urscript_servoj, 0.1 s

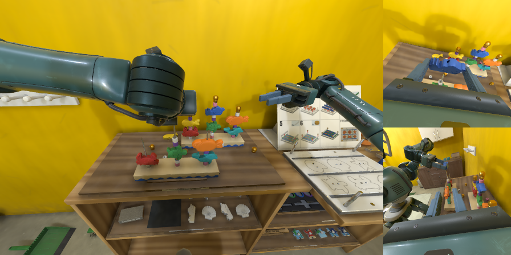R joints 83 52 -60 58 -24 99 -73, 511 -271 272, -14 98 -15, 99 15 0, 27. L joints 124 22 -93 121 -117 92 99, 460 30 265, 87 0 -50, 0 -100 0, 81. Torso joints 279. Base. Camera 119 -5 410, 86 -4 -52, -5 -100 0
servoj([1.4445, 0.9135, -1.0491, 1.0111, -0.4121, 1.7275, -1.2803]) # right
rq_move(192) # right
servoj([2.1671, 0.3887, -1.6290, 2.1196, -2.0448, 1.5978, 1.7352]) # left
rq_move(68) # left
set_torso([0.279])
set_base([0.000, 0.000, 0.0000])

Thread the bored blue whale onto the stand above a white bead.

servoj([2.1658, 0.3926, -1.6257, 2.1247, -2.0447, 1.5967, 1.7421]) # left
rq_move(75) # left
